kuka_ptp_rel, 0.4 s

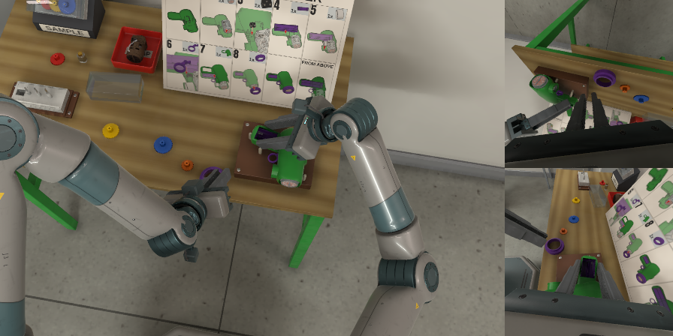R joints 61 27 -38 91 -99 90 -30, 695 -79 84, 12 63 -77, 98 -20 0, 41. L joints 126 7 -132 133 -137 62 -18, 577 3 86, 71 -16 -69, -13 92 -36, 14. Torso joints 566. Base. Camera 210 -124 1150, 35 6 -94, 18 -98 1

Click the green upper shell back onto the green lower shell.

R: GRIP(31.3)
L: PTP_REL {A1 -4.38, A2 6.13, A3 1.45, A4 0.54, A5 -1.49, A6 1.49, A7 -27.74}
